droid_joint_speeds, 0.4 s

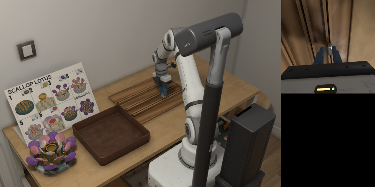R joints 26 48 89 -5 51 68, 561 -268 54, -17 0 -99, -99 2 17, 22. Torso joints 512. Base. Camera -575 844 1205, 62 -52 -59, -64 -77 0

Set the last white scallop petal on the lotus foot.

[0.00, 0.01, -0.01, 0.00, 0.00, 0.00, 1.00, 0.000, 0.000, 0.000, 0.000]
